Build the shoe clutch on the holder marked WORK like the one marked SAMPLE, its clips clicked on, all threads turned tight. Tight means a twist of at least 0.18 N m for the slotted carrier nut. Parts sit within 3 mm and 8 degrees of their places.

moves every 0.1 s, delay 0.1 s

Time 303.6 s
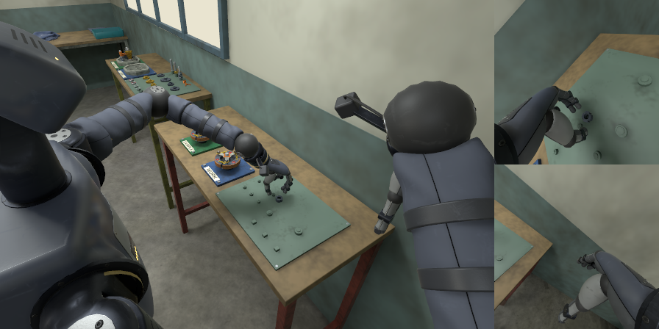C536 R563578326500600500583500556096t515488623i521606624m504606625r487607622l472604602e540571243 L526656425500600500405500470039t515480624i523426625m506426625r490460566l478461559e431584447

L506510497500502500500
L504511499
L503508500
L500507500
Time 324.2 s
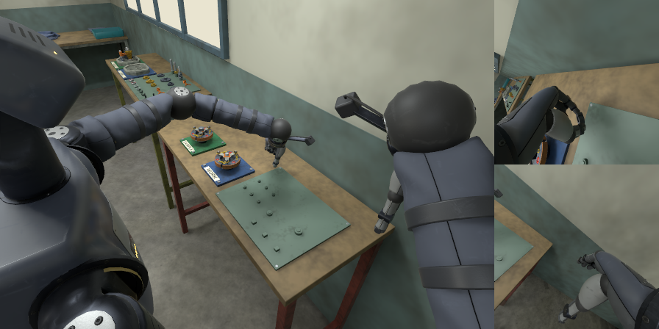C536 R563578327500600500583500556096t515488623i521606624m504606625r487607622l472604602e541570243 L528652461484599504478500402010t515471624i515436625m506455562r490457556l478458551e453580435

L503500489503514511500
L502500489504514511500
L502501488505514510500
L502501488505513510500
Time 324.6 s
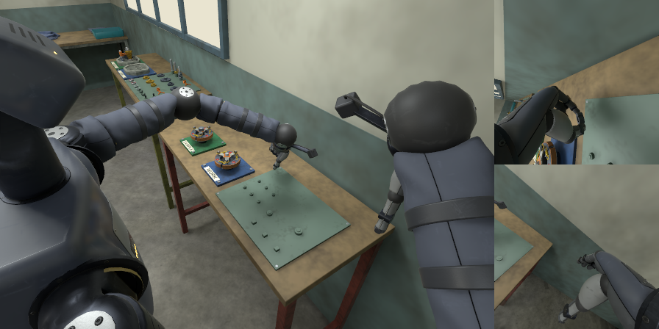C536 R563578327500600500583500556096t515488623i521606624m504606625r487607622l472604602e541570243 L529652458471595513461500408010t515471624i515436625m506455562r490457556l478458551e456579433

L503502488505513510500
L503504488506514509500
L502506488507513509500
L501508489506511508500e507499492
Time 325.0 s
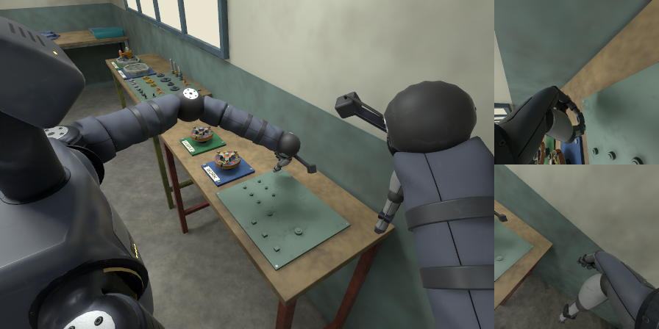C536 R563578326500600500583500556096t515488623i521606624m504606625r487607622l472604602e541570243 L530653452460587530440500420010t515471624i515436625m506455562r490457556l478458551e460579429

L501511490505509506500
L501513493503505503500
L500515496
L500510499
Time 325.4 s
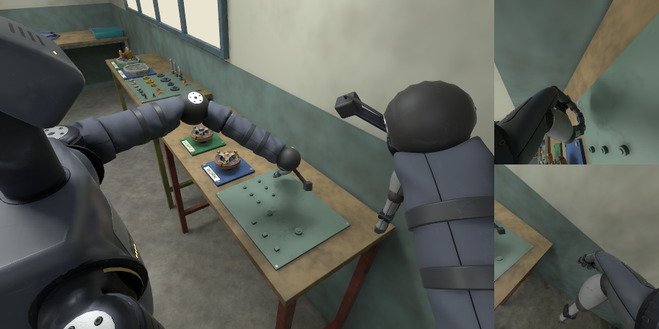C536 R563578326500600500583500556096t515488623i521606624m504606625r487607622l472604602e541570243 L530658449458582539432500427010t515471624i515436625m506455562r490457556l478458551e463582426

L500503500
hold
hold
hold
hold
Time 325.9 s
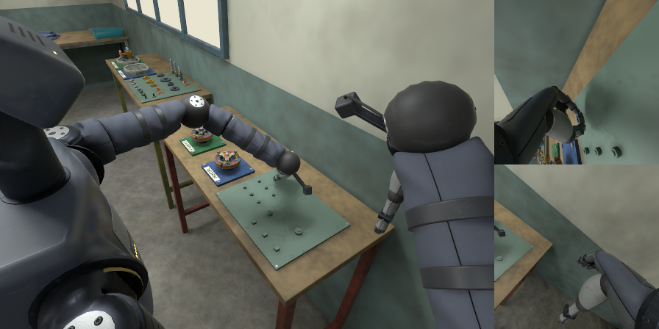C536 R563578326500600500583500556096t515488623i521606624m504606625r487607622l472604602e541570243 L530660449458582539432500426010t515471624i515436625m506455562r490457556l478458551e463582426

L500503500
L501506500
L501506500e497509501
L500504501e496511503
L499503501e499506501
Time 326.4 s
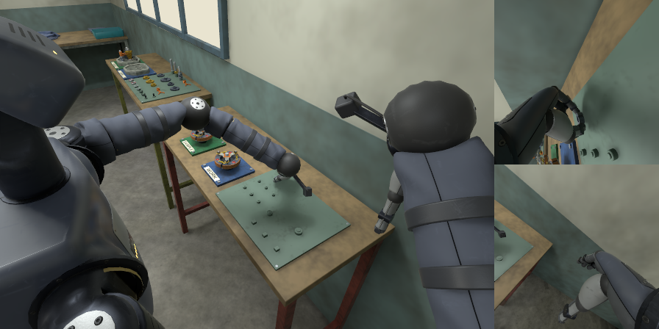C536 R563578326500600500583500556096t515488623i521606624m504606625r487607622l472604602e541570243 L531661449458582539432500427010t515471624i515436625m506455562r490457556l478458551e463584426

L500502500
L500501499
hold
L500500500
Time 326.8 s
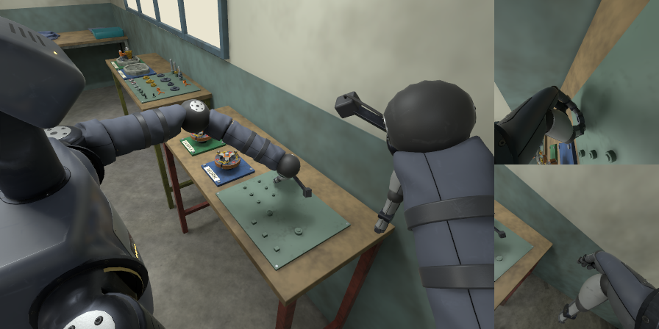C536 R563578326500600500583500556096t515488623i521606624m504606625r487607622l472604602e541570243 L530663449458582539432500426010t515471624i515436625m506455562r490457556l478458551e463586426

hold
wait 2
L500500500
L500501500t502487497i502513496
Lt501496499i501505499
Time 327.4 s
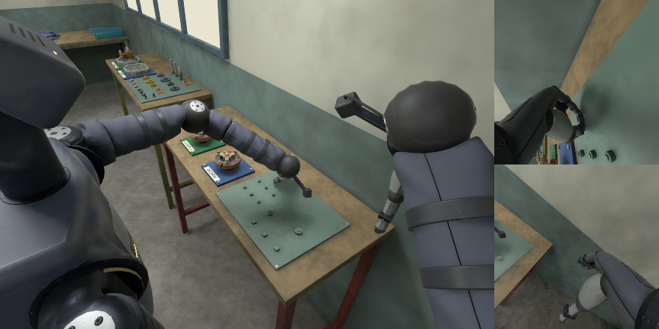C536 R563578326500600500583500556096t515488623i521606624m504606625r487607622l472604602e541570243 L530663449458582539432500426010t515471624i515436625m506455562r490457556l478458551e463586426

Lt500501500i500499500
Lt500502500i500498500
Lt500503500i500497500
Lt500504500i500496500
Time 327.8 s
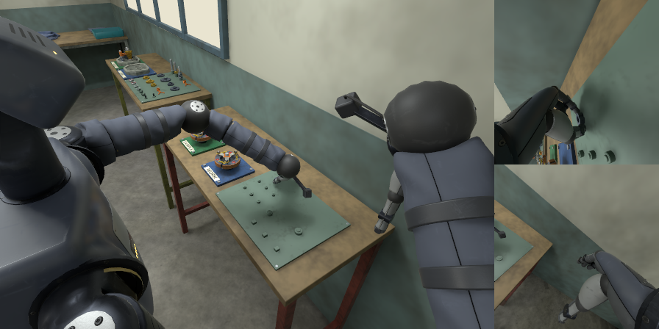C536 R563578326500600500583500556096t515488623i521606624m504606625r487607622l472604602e541570243 L530663449458582539432500426014t515473624i515434625m506455562r490457556l478458551e463586426

Lt500506500i500493500m500501505r500502503l500501501
Li500495500m500501506r500503504l501502505
Lm500499507r500502506l500501504
Li500499500m500500506r500501504l500501503
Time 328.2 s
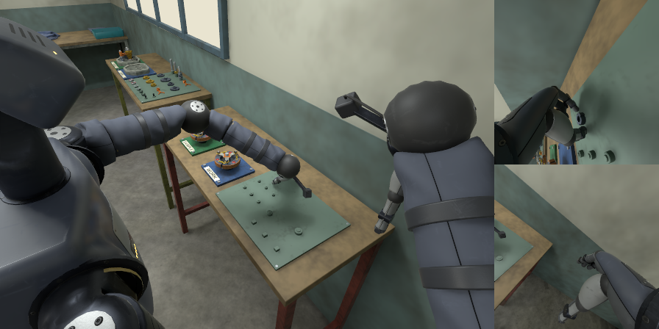C536 R563578326500600500583500556096t515488623i521606624m504606625r487607622l472604602e541570243 L530663449458582539432500426022t514479624i515428625m506456567r490459559l478460554e463586426

L500499500i500499500m500500505l500500502
L501497499m500500502r500500502
L501494498499501499500m500500502r500500502l501500502
L501491498496501496500r500500502
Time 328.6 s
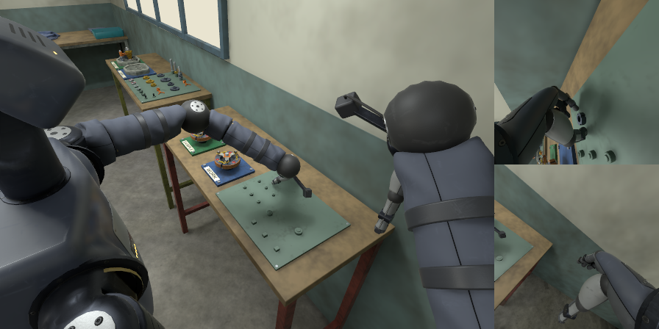C536 R563578327500600500583500556096t515488623i521606624m504606625r487607622l472604602e541570243 L531662449458582539432500427023t514479624i515426626m506456572r490460563l478460557e462586426

L501490499493501493500r500500502l500500502
L499492500491501491500m500500501r500500502
L496494501489501489500
L495494503489501488500l501501501
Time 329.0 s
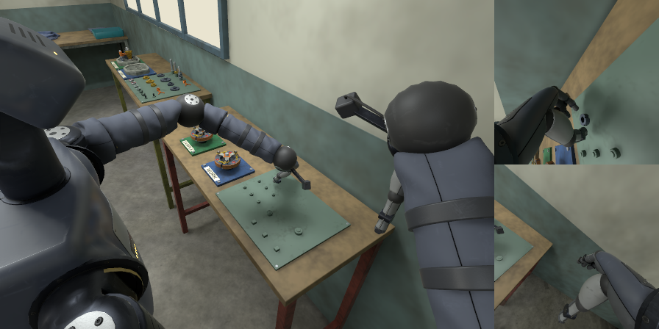C536 R563578326500600500583500556096t515488623i521606624m504606625r487607622l472604602e541570243 L531659448466589532431500428023t514480624i515426626m506456574r490460565l478460559e458583431

L494494504489501488500
L494495503488502488500e473497519
L494496503488502489500e472497517
L493496503489501490500
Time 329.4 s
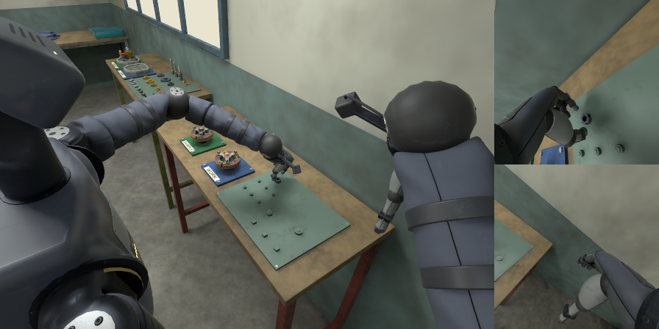C536 R563578327500600500583500556096t515488623i521606624m504606625r487607622l472604602e541570243 L529657449486598515429500429023t514480624i515426626m506456574r490460566l479461560e442581442

L494497503491501491500
L495498503493501493500
L496499502494501495500
L498499501
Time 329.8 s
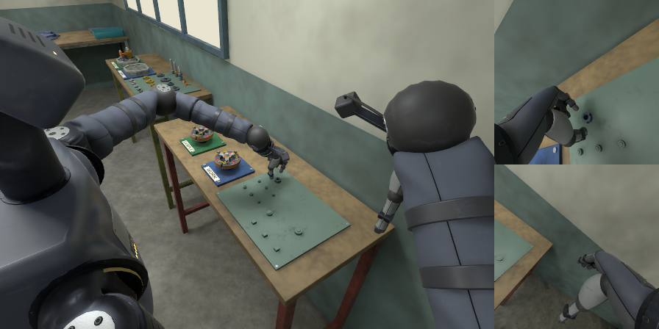C536 R563578327500600500583500556096t515488623i521606624m504606625r487607622l472604602e541570243 L528656449497600503428500430023t514480624i515426626m506456574r490460566l479461560e435582445

L499499500499500499500
hold
hold
hold
